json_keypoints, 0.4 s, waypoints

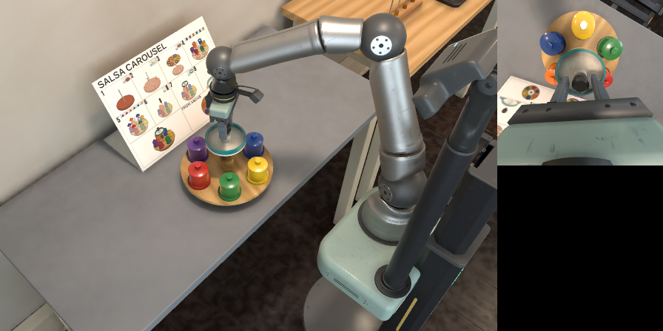R 487 164 208, 0 -1 -100, -46 89 0, 42. Base. Camera -180 816 1203, 42 -47 -78, -74 -67 0
{"arm": {"points": [487.4, 164.5, 327.6, 501.5, 136.1, 207.7, 472.7, 191.4, 207.4]}, "base": [0.0, 0.0, 0.000]}

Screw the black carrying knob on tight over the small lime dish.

{"arm": {"points": [487.4, 164.3, 328.2, 504.8, 139.0, 208.1, 469.8, 190.6, 208.3]}, "base": [0.0, -0.4, 0.000]}
